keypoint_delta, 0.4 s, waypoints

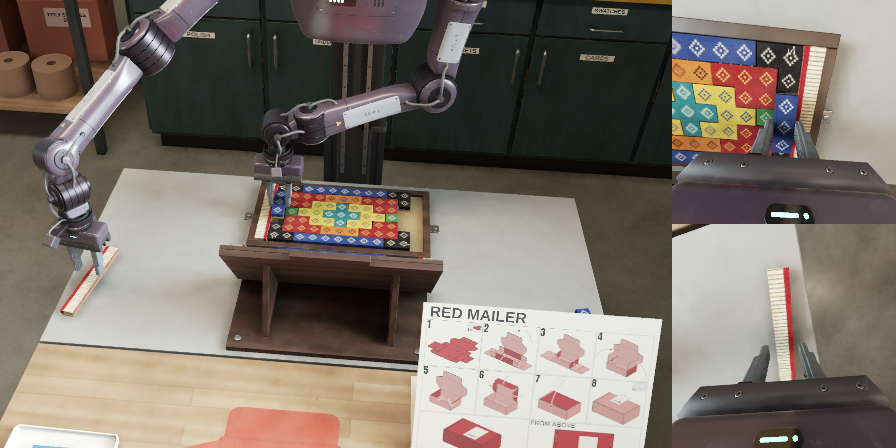R -513 1170 1211, 0 100 -1, -97 0 24, 41. L -109 1159 1439, 0 100 0, -100 0 8, 29. Base. Camera 1204, 2 65 76, 100 -2 0

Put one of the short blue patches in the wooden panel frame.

R497509498 L500507502505499499495499500 B500500500
